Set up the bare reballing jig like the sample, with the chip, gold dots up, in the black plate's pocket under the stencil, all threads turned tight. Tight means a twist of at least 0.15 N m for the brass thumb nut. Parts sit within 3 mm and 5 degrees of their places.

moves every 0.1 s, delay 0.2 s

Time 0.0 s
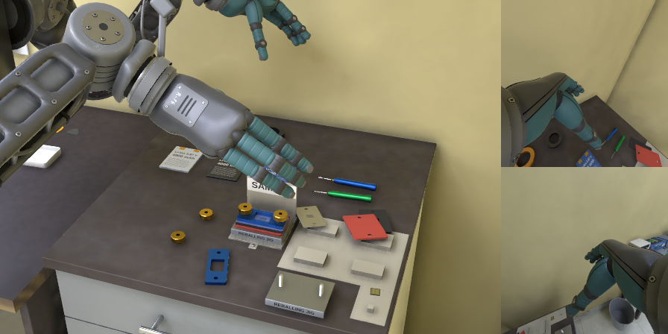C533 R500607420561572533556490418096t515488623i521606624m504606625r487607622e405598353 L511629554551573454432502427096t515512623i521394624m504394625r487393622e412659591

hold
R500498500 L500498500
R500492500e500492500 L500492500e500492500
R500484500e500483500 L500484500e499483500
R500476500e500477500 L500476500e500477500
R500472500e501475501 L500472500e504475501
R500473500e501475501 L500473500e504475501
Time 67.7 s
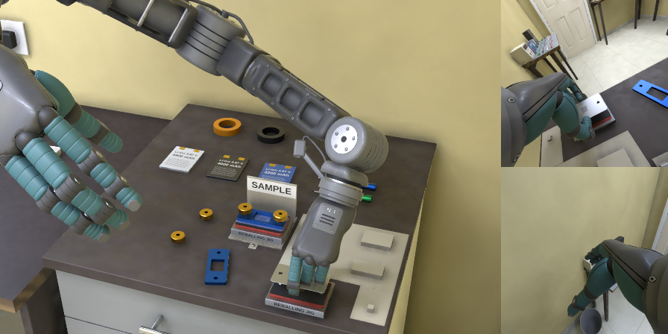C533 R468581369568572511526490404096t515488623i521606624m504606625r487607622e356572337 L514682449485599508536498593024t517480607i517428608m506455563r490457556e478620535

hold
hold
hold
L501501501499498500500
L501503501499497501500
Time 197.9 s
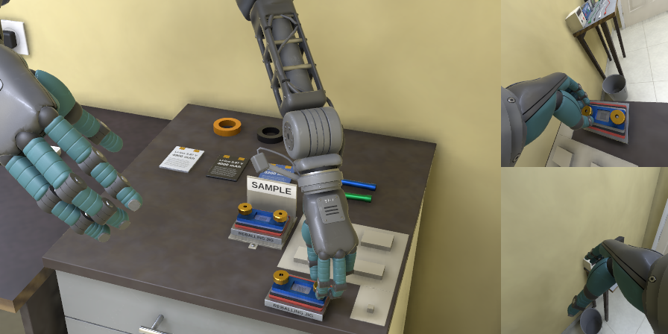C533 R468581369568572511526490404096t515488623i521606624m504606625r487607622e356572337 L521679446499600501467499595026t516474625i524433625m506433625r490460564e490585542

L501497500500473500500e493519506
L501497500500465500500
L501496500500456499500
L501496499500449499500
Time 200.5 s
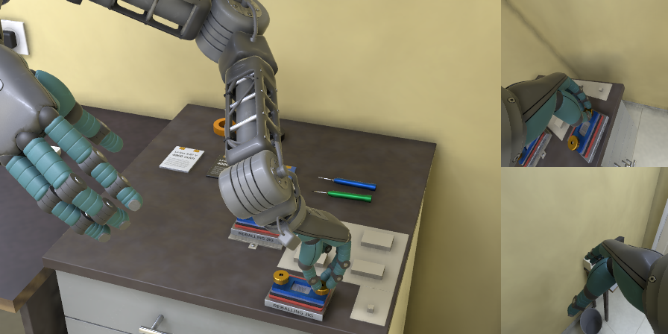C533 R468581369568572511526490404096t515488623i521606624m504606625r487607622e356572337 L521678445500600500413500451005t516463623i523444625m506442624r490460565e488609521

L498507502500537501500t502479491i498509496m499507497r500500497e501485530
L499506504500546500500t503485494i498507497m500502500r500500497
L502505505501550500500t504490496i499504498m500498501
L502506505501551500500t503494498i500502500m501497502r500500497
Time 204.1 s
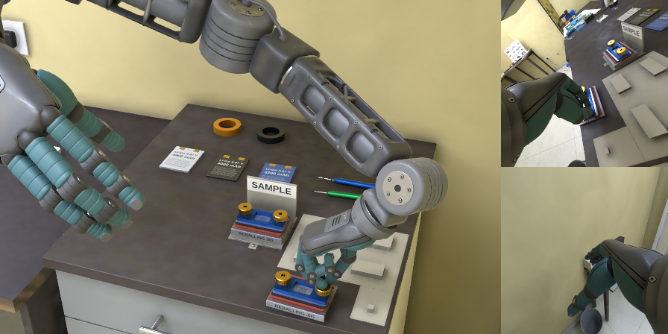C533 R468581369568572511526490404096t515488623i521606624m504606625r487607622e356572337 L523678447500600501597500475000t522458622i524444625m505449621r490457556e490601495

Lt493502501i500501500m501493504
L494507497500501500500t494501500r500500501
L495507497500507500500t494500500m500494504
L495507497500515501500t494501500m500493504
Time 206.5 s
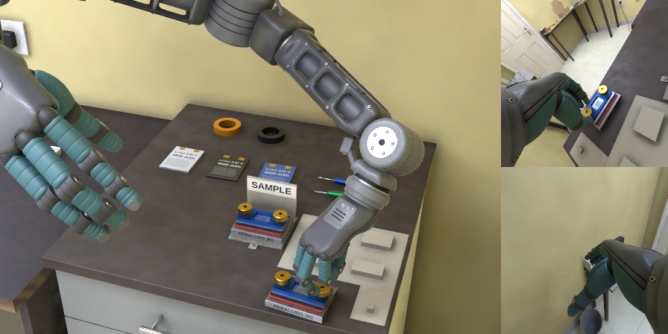C533 R468581369568572511526490404096t515488623i521606624m504606625r487607622e356572337 L522677446500600502572499569026t515474624i524433626m506433625r490460566e491601522

L498499499498457500500
L500499499499465499500
L499500500500467499500
L499500500500469500500
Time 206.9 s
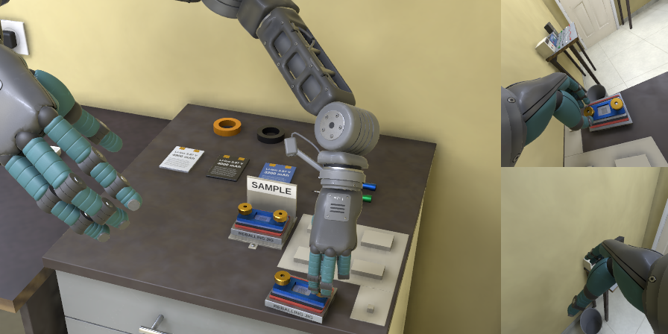C533 R468581369568572511526490404096t515488623i521606624m504606625r487607622e356572337 L521677446499600501511499599026t515474624i524433626m506433625r490460566e488595540

L499500500499470500500
L499500500499471500500e495504508
L499500499499471500500e493513507
L500501500500469500500
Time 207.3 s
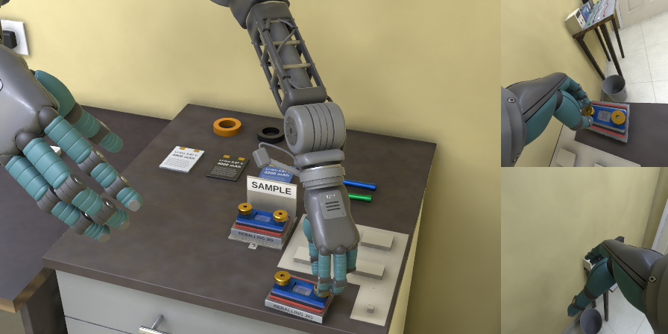C533 R468581369568572511526490404096t515488623i521606624m504606625r487607622e356572337 L521677446499600501469499595026t515474624i524433626m506433625r490460566e487591545

L501500500500466500500
L501499499500463500500
L501500499500458500500
L501500499500449499500
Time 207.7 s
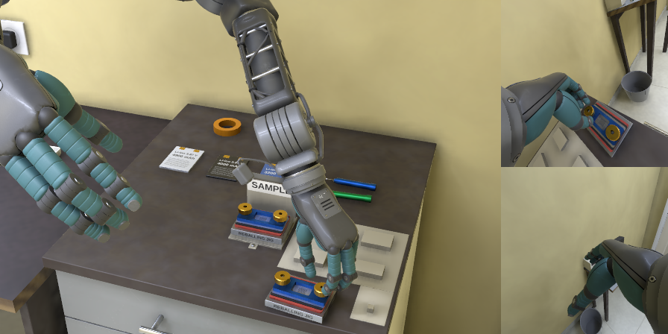C533 R468581369568572511526490404096t515488623i521606624m504606625r487607622e356572337 L521677446498600500431499572026t515474624i524433626m506433625r490460566e485596547

L501500499500442499500e504525464
L500500499500438499500
L500499499501442500500
L499500500501453500500e500519459
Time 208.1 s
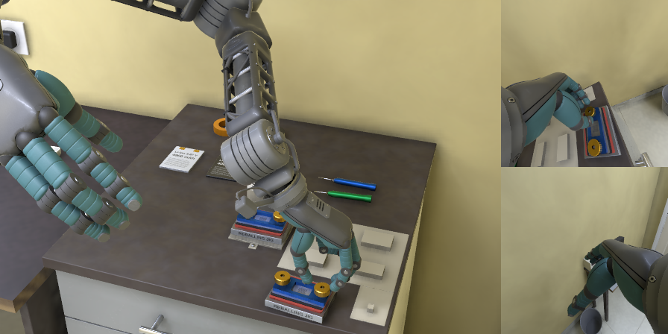C533 R468581369568572511526490404096t515488623i521606624m504606625r487607622e356572337 L521677445499600499400499507026t515474624i524433626m506433625r490460566e485605538

L499501500501468500500
L500500501501484500500
L500500500
hold
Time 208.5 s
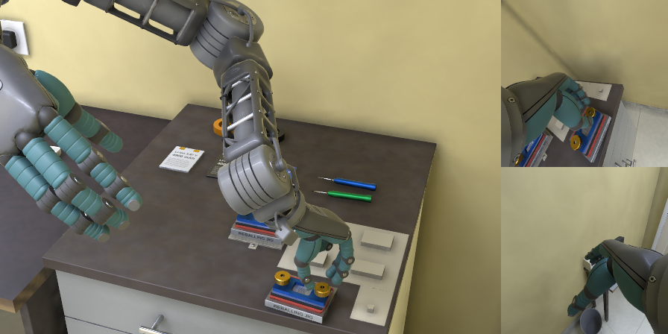C533 R468581369568572511526490404096t515488623i521606624m504606625r487607622e356572337 L521677445500600499413500451026t515474624i524433626m506433625r490460566e485613523

hold
hold
L500501498t500492500i500506500m500505500
L500502497t500490500
Lt500494500i500506500m500505500
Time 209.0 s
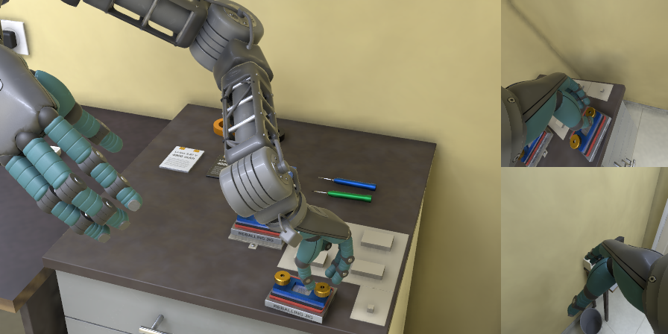C533 R468581369568572511526490404096t515488623i521606624m504606625r487607622e356572337 L521677445500600500414500449026t515474624i524433626m506433625r490460566e485613521

L500501499t500497500i500506500m500505500
L500502500t500499499i500502499m500502499
L500505500500501500500t501486495i499508497m500507497r500500498
L500506500500502500500t500497499i500503499m500502499r499500500
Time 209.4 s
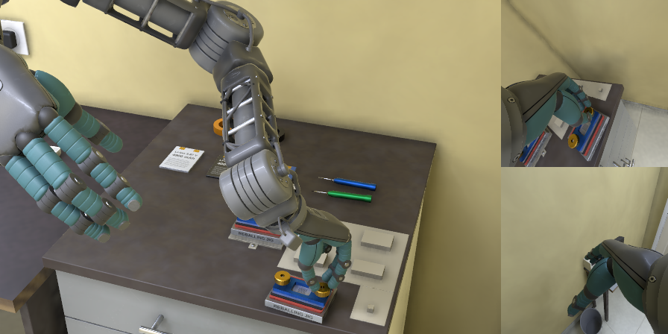C533 R468581369568572511526490404096t515488623i521606624m504606625r487607622e356572337 L521677444500600500414500450011t515466624i524441626m506439625r490460566e485614521

L499507500500504500500t501487496i499508498m499507498r500500498
L499508501500513500500t502493498i499506499m500503500r500500497
L499510502501524501500t502498500i499502500m500500501
L499510505501537500500t503500500
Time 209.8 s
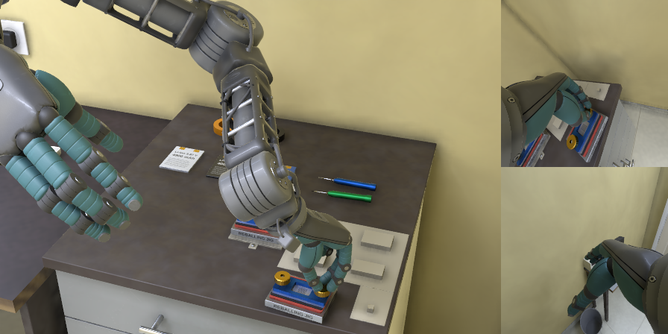C533 R468581369568572511526490404096t515488623i521606624m504606625r487607622e356572337 L521678444500600499411500454001t513460622i524444625m506445623r490460565e485614521

L499510506501544500500t503499500m500497501e501482538
L499510507501541500500t502496499i500501499m500499500r500499499e500482534
L499510506501531500500t500495499i500502499e499487524
L499510505500517500500t499494499i500502499m500501500r500499498
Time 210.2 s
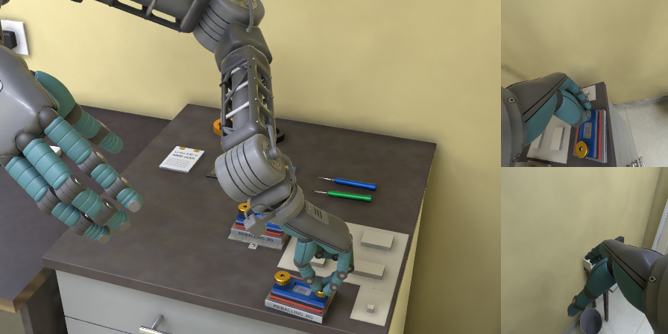C533 R468581369568572511526490404096t515488623i521606624m504606625r487607622e356572337 L521678443499600500400499503000t517461622i523446625m506446623r490460562e486609531

Lt498494499i500502499m500502500
L500510505501501500500t498494498i499504499r500499498
Lt499493498i499503499m500502500
L500510505t499492497i499505498m500502499r500499498
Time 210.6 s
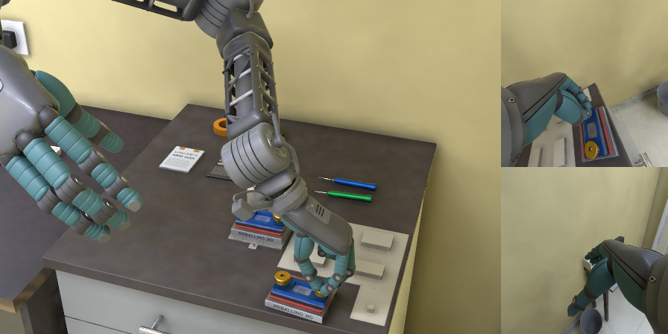C533 R468581369568572511526490404096t515488623i521606624m504606625r487607622e356573337 L521678444499600499403499524000t518458622i523447624m506446623r490459560e486604538

L500510505501502500500t499494498i499504499m500501500r500499498
L500510506501510500500t498496499i500503499m500499500r500499498
L501510506501520500500t498497500m500498501r500500498
L501510506501525500500t498498500i500500499
L500509506501525500500t498500501m500498501r500500499
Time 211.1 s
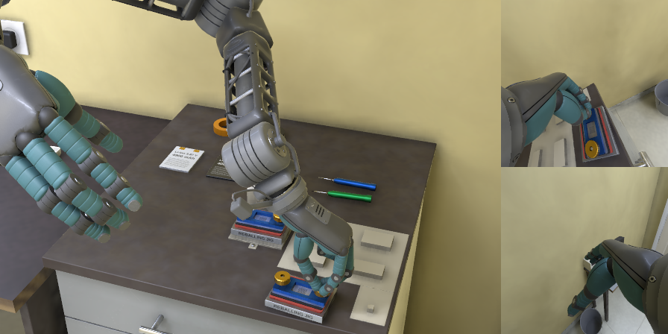C533 R468581369568572511526490404096t515488623i521606624m504606625r487607622e356572337 L521678444499600499405499530000t518457621i523447624m506448622r490457557e485604539

L499510505501516499500t498502501i499500500
L499509504501507499500
Lr500500501
hold
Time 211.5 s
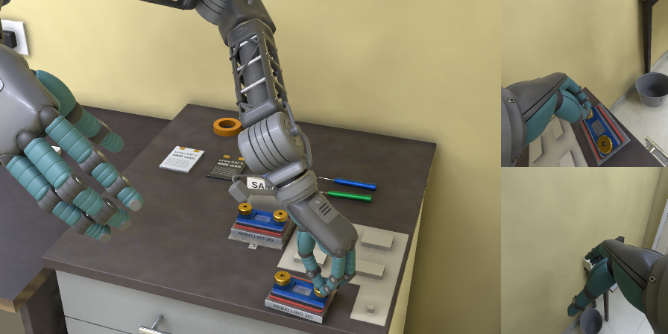C533 R468581369568572511526490404096t515488623i521606624m504606625r487607622e356572337 L521678444499600499418500557000t518455621i524444624m506448623r490457556e485600544

Lt498504502m500498502r500501501
L499504503t498507502i500498500m500495502r500501503
L499499503502498501500t498514503i501492500m501489502r500501505
L499499503501489501500t498518503i501489500m501486502r500500506
L500499501500478500500t498517503i501490501m500488502r500501506
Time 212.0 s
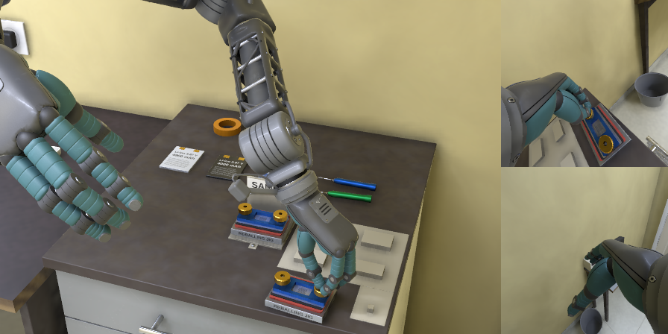C533 R468581369568572511526490404096t515488623i521606624m504606625r487607622e356572337 L521678444500600499419500559000t518455621i523445625m506447623r490457557e485600544

L500500499500464500500t499509501m500493501e503513479
L500499498501453500500t500503500r500502503
L501498499501447499500r500501501
L500499500501448499500m500501500
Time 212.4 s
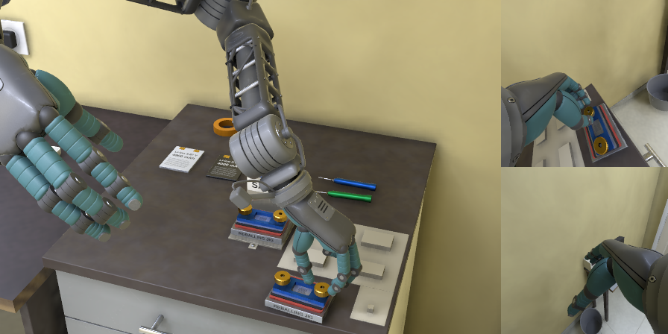C533 R468581369568572511526490404096t515488623i521606624m504606625r487607622e356572337 L521678445498600500406499533026t515474625i524433625m506433625r490459565e485603540

L500499500501457499500m500501500e500517464
L500499500501468500500
L501499500500482500500
hold
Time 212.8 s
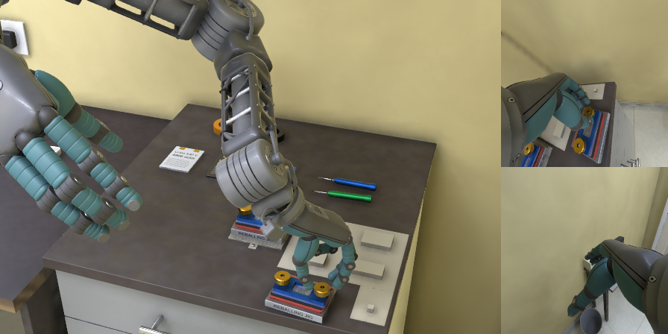C533 R468581369568572511526490404096t515488623i521606624m504606625r487607622e356572337 L521677445499600500406499465026t515474624i524433626m506433625r490460566e486611525

hold
hold
L500500499
hold
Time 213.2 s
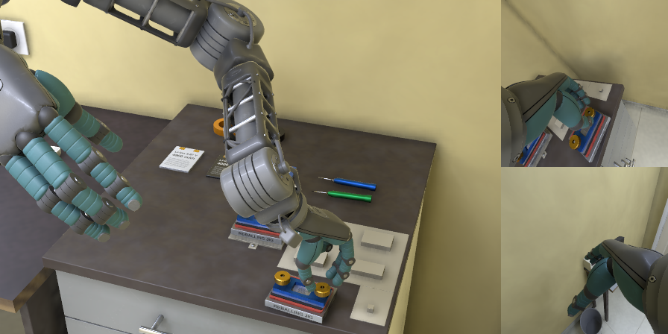C533 R468581369568572511526490404096t515488623i521606624m504606625r487607622e356572337 L521677445499600500413499451026t515474624i524433626m506433625r490460566e485613522

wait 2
L500500499t500490500i500506500m500505500
L499500498501500499500
Lt500496500i499507500m500505500
Lt500497500i499506500m500505500
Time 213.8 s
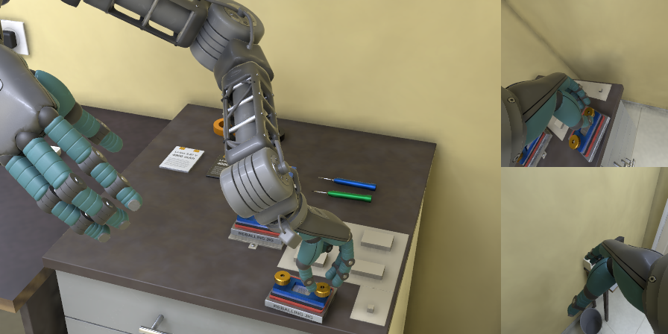C533 R468581369568572511526490404096t515488623i521606624m504606625r487607622e356572337 L521677445500600500413499451020t515470624i524435626m506435625r490460566e485613521

L500503501500501500500t499500500i500502500m500502500
L500505501t501491497i499505498m500504498r500500499
L500506500500502501500t500498500i500501499m500502500r500500501
L499507500500504501500t501492497i499506498m500505498r500500499
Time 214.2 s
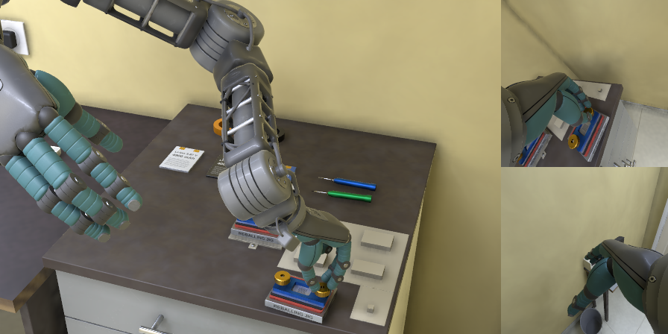C533 R468581369568572511526490404096t515488623i521606624m504606625r487607622e356572337 L521678444501600500412501452010t515465624i524441626m506440625r490460566e485613521

L498508500500513500500t500494498m500504499r500499498
L497510500500524500500t500495498i500503499m500502500r500500497
L497510500500537501500t501493498i500503499r500500497e501486530
L497510501500545501500t501492498m500502500r500500498e501481536
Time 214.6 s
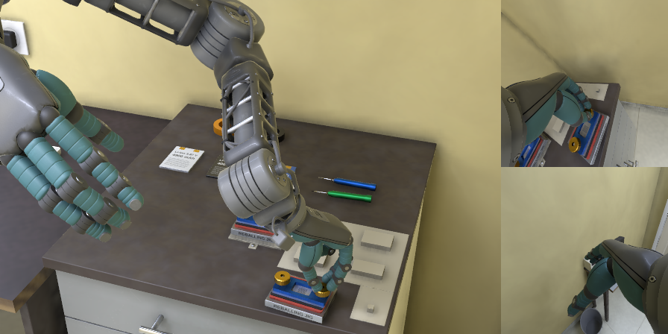C533 R468581369568572511526490404096t515488623i521606624m504606625r487607622e356572337 L522678444501600500407501463005t515464623i523444625m506443623r490459564e485613523

L498509503500542501500t501492498i499503500r500499498
L499509504500532500500t500491498i499502500m500500501r500499498
L500508504500517500500t499491497i499503499
L500508505501506500500t499489497m500499501r500500498
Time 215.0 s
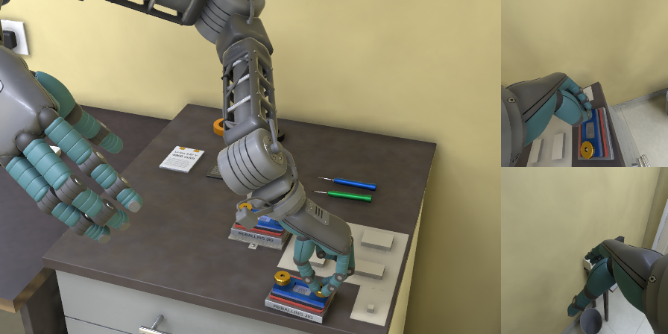C533 R468581369568572511526490404096t515488623i521606624m504606625r487607622e356572337 L521679444499600500402499517000t518462623i523446624m506447622r490459562e486606535

Lt499488496i500504499m500500501r500499498
Lt499489496i500503499m500499501r500499497
L500508505501502500500t498493497i500501499m500498501
L500508505501511500500t498496499i500499500m500497502r500499498
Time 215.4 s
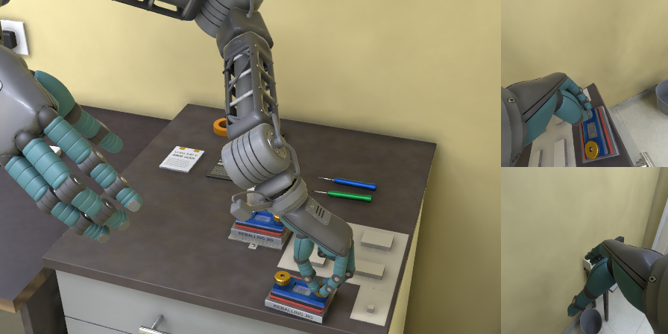C533 R468581369568572511526490404096t515488623i521606624m504606625r487607622e356572337 L521679443499600500404500527000t518462623i523447624m506448622r490459559e486604538

L501508505501520500500t498498499m500496502
L501508506501525500500t498496499m500497502
L502508506500525500500t497494498i500501500m500497502
L502507505500517500500t496493498i499502499m500497502r500500499
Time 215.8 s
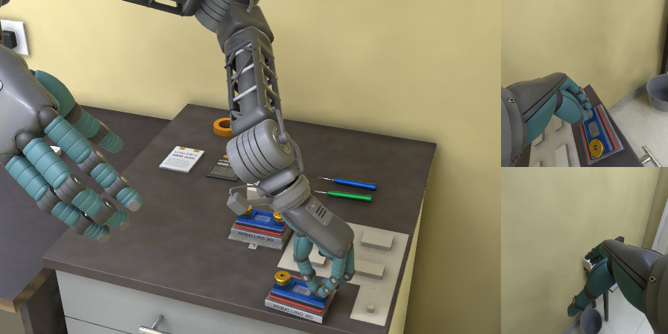C533 R468581369568572511526490404096t515488623i521606624m504606625r487607622e356572337 L520679444499600500410499544000t519461623i523447624m506448621r490457557e485603540

Lt496492497i499503499m500497502
hold
Lt495494498
L503507505501501500500
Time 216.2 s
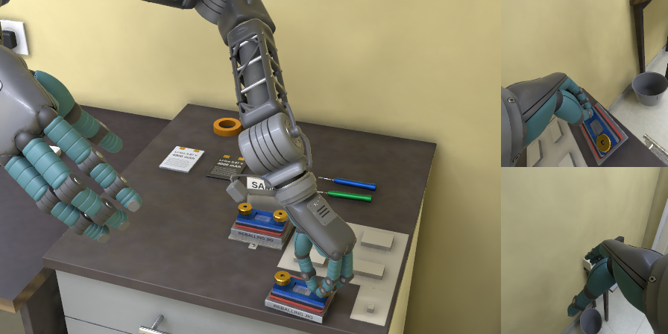C533 R468581369568572511526490404096t515488623i521606624m504606625r487607622e356572337 L520679444499600499421500561000t521460623i523446624m505449621r490457556e485600544

L503507505501510500500
L503507505502520500500
L503507506501526499500
L504507505501526499500e503489501
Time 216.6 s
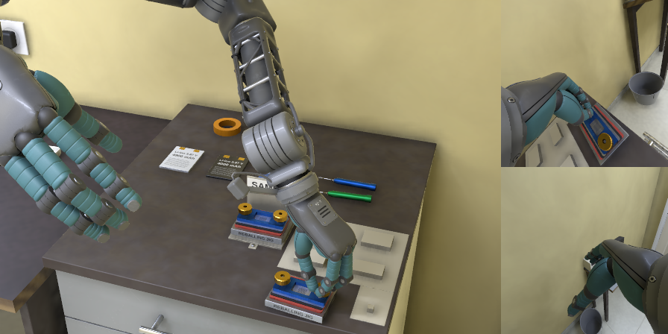C533 R468581369568572511526490404096t515488623i521606624m504606625r487607622e356572337 L520679444498600499424499565000t521460623i523447624m505449621r490457556e485599544

L504507505501517499500
Lt494497499i500502499m501495503
hold
hold
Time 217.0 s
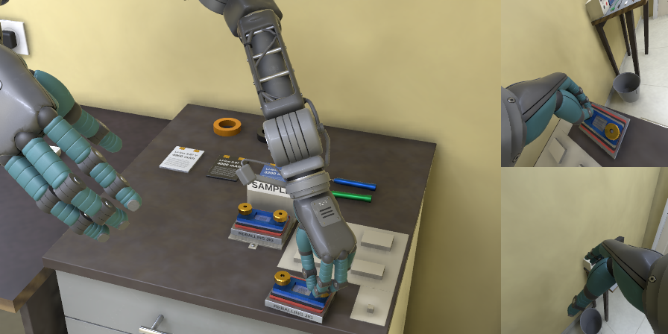C533 R468581369568572511526490404096t515488623i521606624m504606625r487607622e356572337 L520679444499600500449499586000t523458622i523446624m505450620r490457556e486595545

L504507505501510500500t493496499
L504507505501521500500
L505507505501527500500t493495499m500496504
L506506505500525499500i499504499
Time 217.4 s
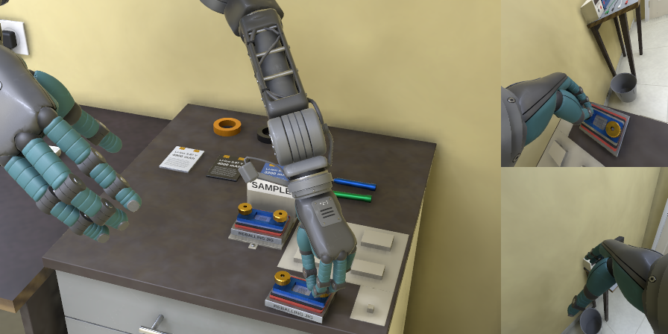C533 R468581369568572511526490404096t515488623i521606624m504606625r487607622e356572337 L520679444498600500457499590000t523457622i523446624m506451619r490457556e486595545

L506506504500516499500t493497499
Lt492499500i499503499
Lt492501501i499504499m501493505
Lt491503501i499503499m501492505
